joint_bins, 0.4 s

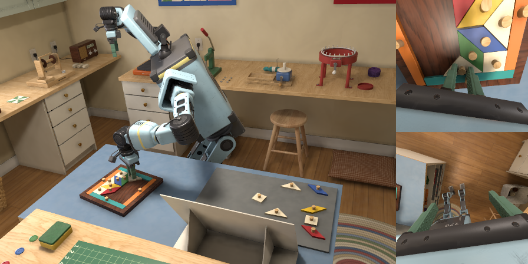R joints 156 38 -81 98 -52 115 -109, 390 -185 447, 0 0 -100, 0 -100 0, 110. L joints -41 87 51 127 -101 78 66, 336 438 35, -1 0 -100, 51 -86 0, 21. Torso joints 401. Base. Camera 110 1813 971, -6 -87 -48, -99 11 -8

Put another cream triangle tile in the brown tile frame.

128 128 128 128 128 128 128 255 128 95 157 141 134 160 110 61 128 128 128 128
